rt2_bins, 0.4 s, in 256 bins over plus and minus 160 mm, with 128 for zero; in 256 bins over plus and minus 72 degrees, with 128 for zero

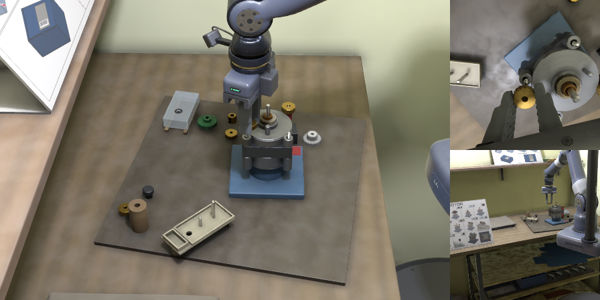R 489 -165 170, 0 0 -100, -70 -72 0, 24. Camera 823 742 942, -23 -72 -65, -95 32 -2

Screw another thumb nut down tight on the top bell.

0 127 127 127 128 128 128 252
